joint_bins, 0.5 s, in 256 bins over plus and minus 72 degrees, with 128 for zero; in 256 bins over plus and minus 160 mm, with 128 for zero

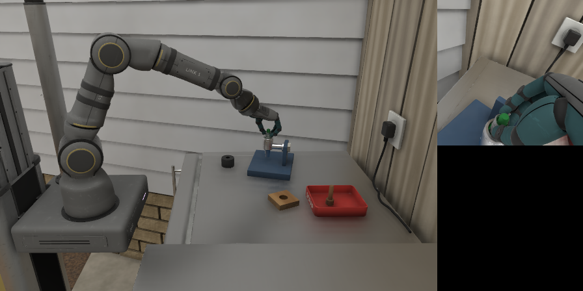R joints -21 16 -2 100 0 20 36, 559 205 122, 9 41 -91, 99 -16 3, 11, tips 13 29 104, 18 54 105, 4 51 105. Torso joints 476. Base. Camera 423 -787 501, -2 92 -39, 100 1 -1

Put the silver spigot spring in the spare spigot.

130 128 130 128 130 128 124 0 128 123 130 128 132 129 128 129 129 128 128 128 128
